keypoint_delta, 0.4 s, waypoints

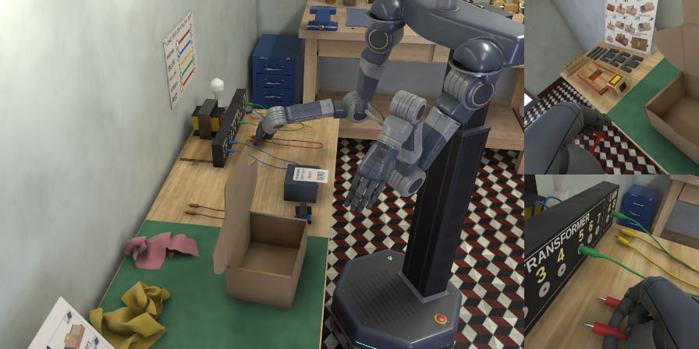R -41 1083 1770, -42 91 6, 15 0 99, 0, tips 18 35 106, 19 57 108, 7 43 68, -10 40 60, -21 40 55. L 233 783 1043, -19 98 11, 50 0 86, 96, tips 15 12 123, 21 -106 124, 4 -106 125, -13 -107 122, -28 -104 102. Base. Camera 1089, -1 57 82, 100 1 0

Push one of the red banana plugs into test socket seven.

R499454532500500505498500496t500502499i500498499m500501498r499502498l500501498 L500500500500500500500500500 B500500500
